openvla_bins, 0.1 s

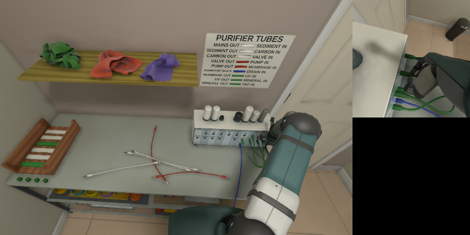R 542 148 1029, -38 16 91, 80 54 24, 4, tips 17 33 106, 18 61 107, 7 44 71. Base. Head 2 48. Camera 1794, 0 -67 -74

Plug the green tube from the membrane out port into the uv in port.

127 130 115 128 126 121 38 128 128 128 128 128 128 128 128 128 128 128 128 128 128
